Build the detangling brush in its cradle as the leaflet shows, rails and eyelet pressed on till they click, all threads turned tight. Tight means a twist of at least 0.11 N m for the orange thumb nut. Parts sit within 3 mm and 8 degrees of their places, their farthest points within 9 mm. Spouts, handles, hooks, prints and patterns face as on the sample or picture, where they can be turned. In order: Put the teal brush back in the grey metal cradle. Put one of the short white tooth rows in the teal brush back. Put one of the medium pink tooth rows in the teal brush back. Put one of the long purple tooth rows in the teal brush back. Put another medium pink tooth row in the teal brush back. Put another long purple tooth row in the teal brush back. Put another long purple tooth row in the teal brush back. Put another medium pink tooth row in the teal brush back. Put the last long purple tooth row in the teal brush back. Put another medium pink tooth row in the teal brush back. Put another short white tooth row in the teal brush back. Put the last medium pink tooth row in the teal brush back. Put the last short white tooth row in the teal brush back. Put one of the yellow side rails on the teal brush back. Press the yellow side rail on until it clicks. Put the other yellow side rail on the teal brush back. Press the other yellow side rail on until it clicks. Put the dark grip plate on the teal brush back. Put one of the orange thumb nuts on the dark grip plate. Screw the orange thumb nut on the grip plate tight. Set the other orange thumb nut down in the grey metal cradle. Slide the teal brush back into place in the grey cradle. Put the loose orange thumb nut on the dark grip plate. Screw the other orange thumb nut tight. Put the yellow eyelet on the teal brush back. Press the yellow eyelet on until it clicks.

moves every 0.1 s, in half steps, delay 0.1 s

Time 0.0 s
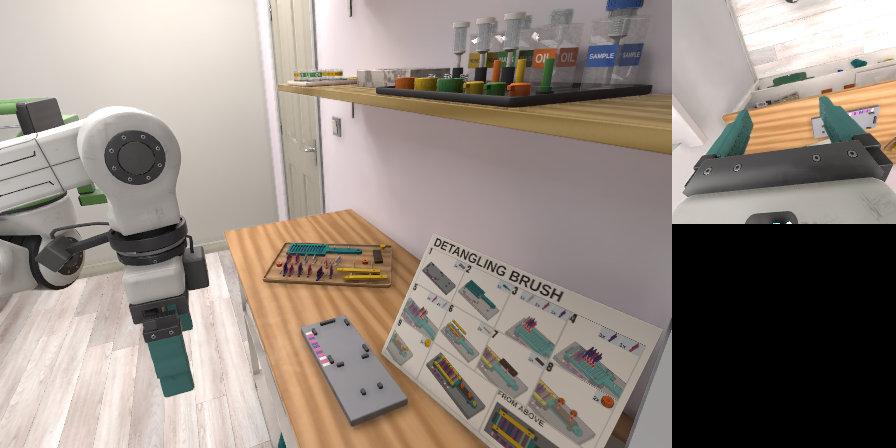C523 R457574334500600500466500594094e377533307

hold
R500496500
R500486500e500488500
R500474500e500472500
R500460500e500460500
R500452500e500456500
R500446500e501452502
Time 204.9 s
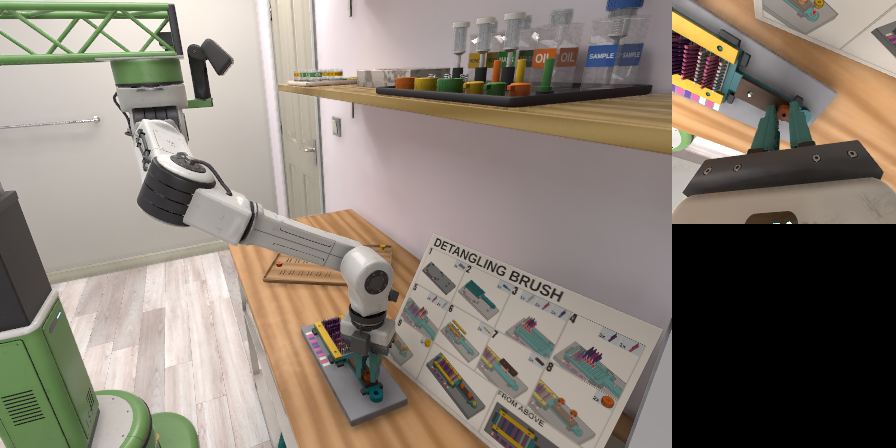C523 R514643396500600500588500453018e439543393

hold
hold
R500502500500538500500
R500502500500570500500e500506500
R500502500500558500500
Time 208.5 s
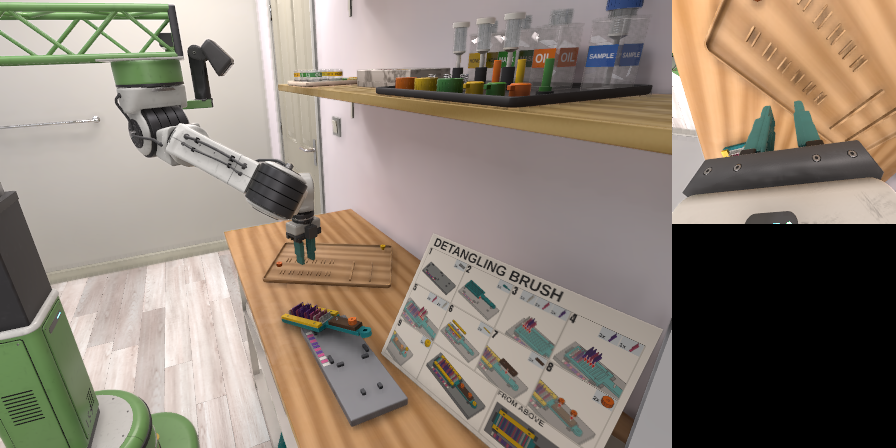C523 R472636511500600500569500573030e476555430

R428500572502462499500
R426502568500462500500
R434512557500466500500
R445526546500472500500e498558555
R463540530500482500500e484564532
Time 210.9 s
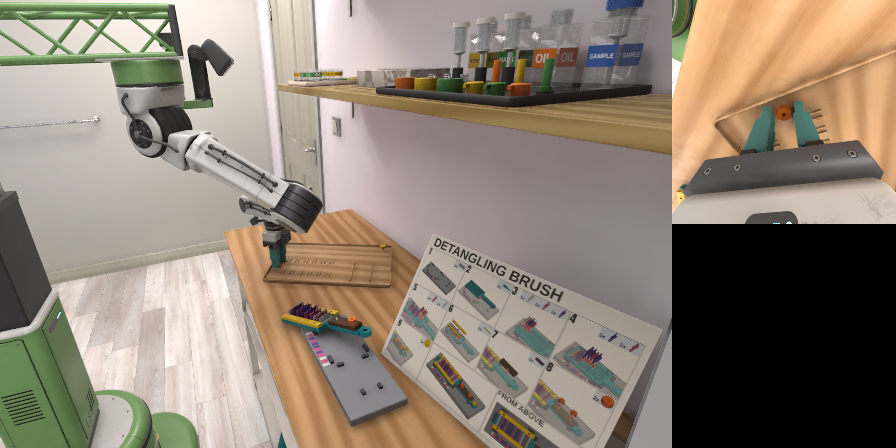C523 R450652531500600500535500594026e478574453

hold
hold
R500496500
R500484500500500500493
R502468499500500500504
R513448494500496500500e516462491
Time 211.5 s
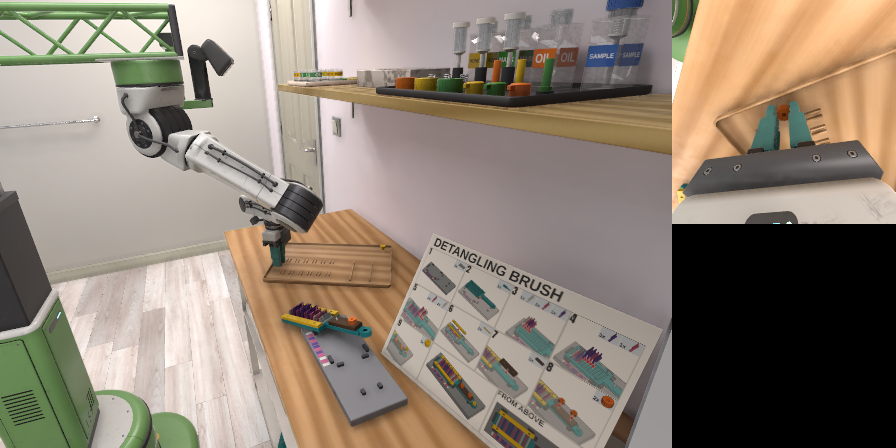C523 R450650531500600500535500594018e478573453

R529436487500488500500e523440480
R559440474500480500500e520426463
R580454459500472500500e512420448
R590474446500466500500e502420439
R592490437500464500500e494426437
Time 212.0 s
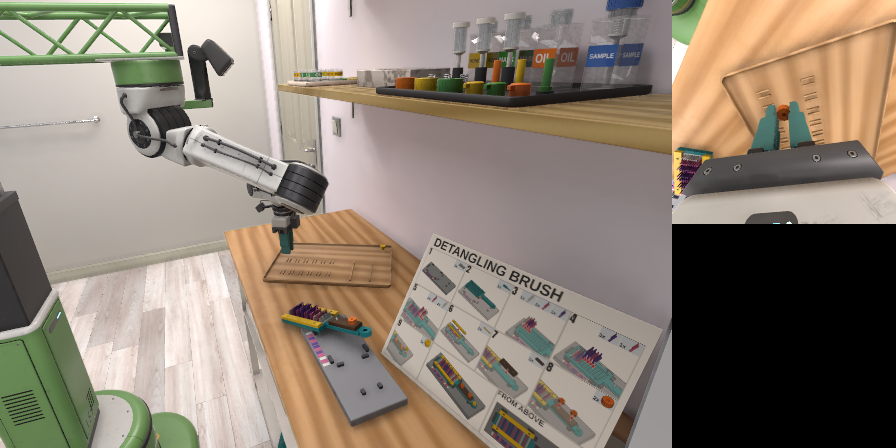C523 R463636525500600500519500598018e482554442

R589500427500464500500e487430435
R582500419500464500500
R571500410500464500500
R561500404500464500500
R551500399500462500500e466444441
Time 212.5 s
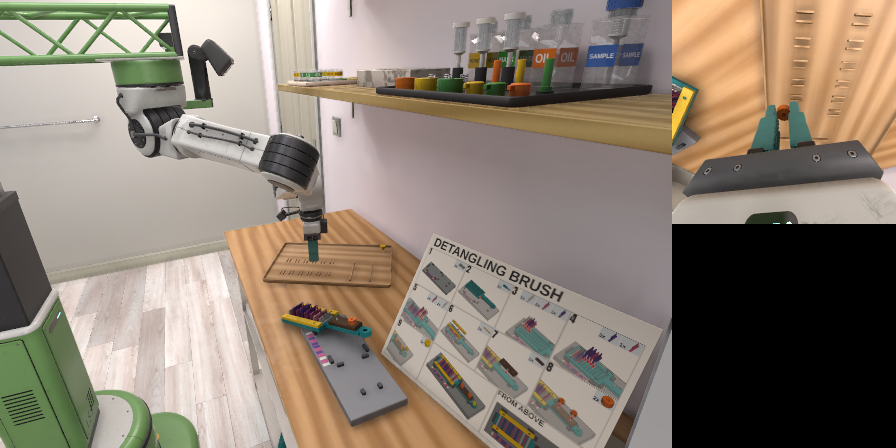C523 R484636504500600501487499599018e477538425

R544498395498462501500e468440449
R536498391498462501500e462444449
R532500390500464500500e449470440
R525500388500464500500e442480438
R521500389499464498500e435490436
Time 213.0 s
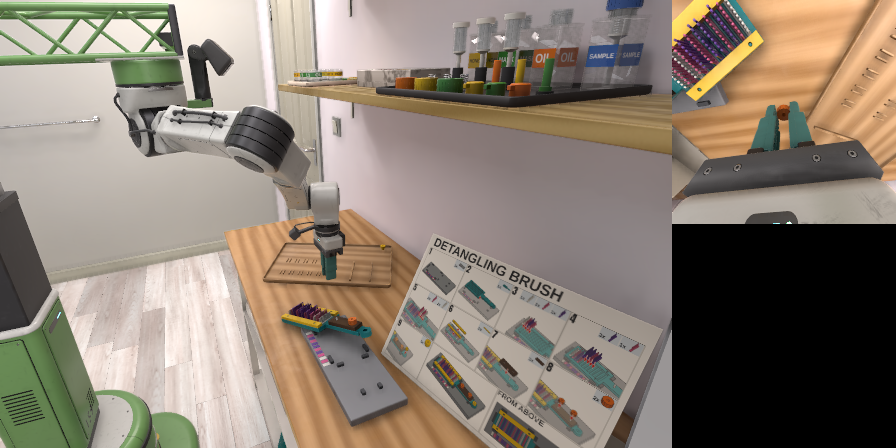C523 R494636479500600500458500591018e468528414

R519498388499462498500e435494444
R516498387500462500500e434500449
R516500387498464501500e438496454
R514500387498464501500e450486467
R516500387500462500500e452494471
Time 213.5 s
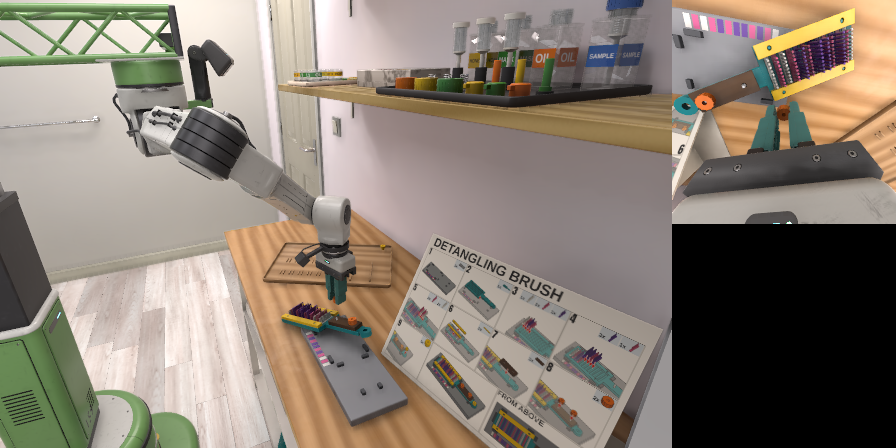C523 R499636447500600500429500570018e449525398

R519500388500462500500e455504474
R524500391500464500500
R529498393498464499500
R529498408498468499500
R524500426498474501500
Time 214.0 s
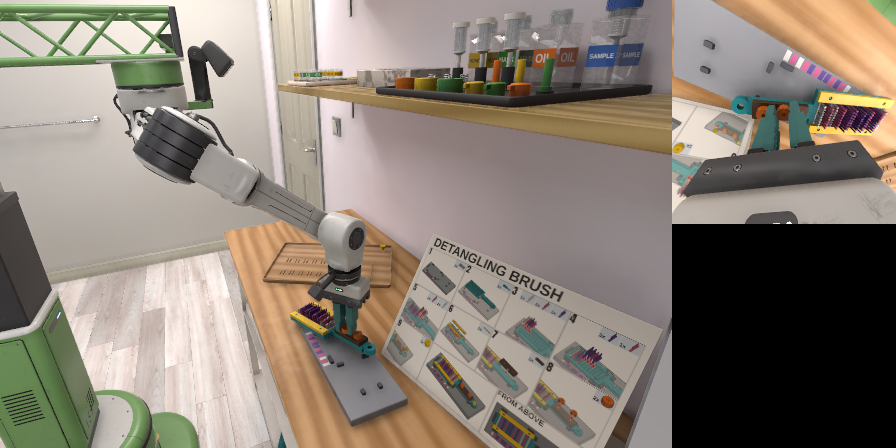C523 R506636418500600500410500543018e441525393

R518508449500482500500
R513516467500488500500
R507520483
R503518495
R500510500e497514497
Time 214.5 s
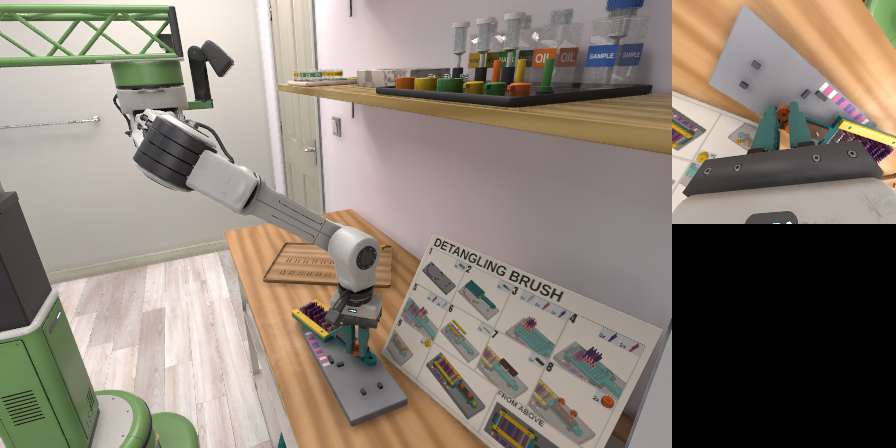C523 R509639408500600500405500532018e442529393

hold
R500500500
hold
hold
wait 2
R490498486
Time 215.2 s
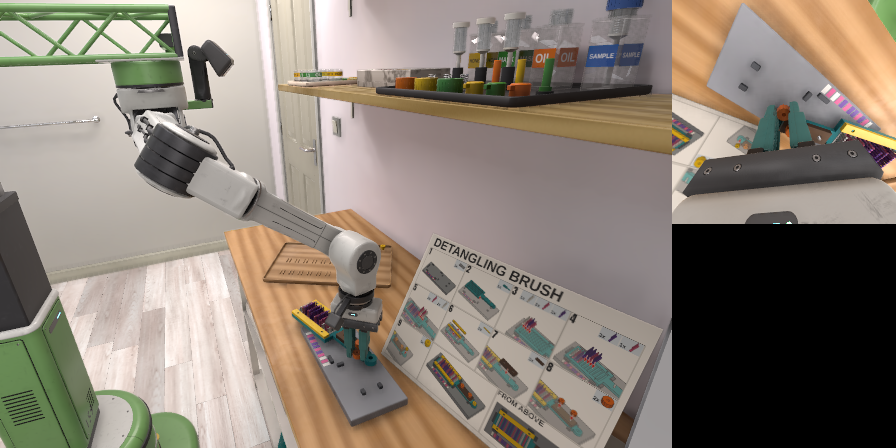C523 R509640408500600500405500532018e441531393

R479500471
R467502453
R464506448
R470514455e464518486
R481524470e467538489
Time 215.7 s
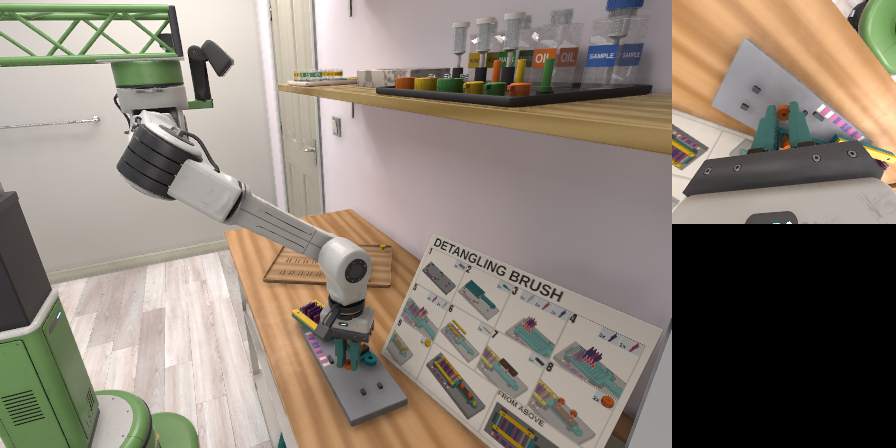C523 R504641400500600500405500532018e435530390

R492530486500498500500
R497530497
R500522500
R500514500500500500510
R500506500500500500509
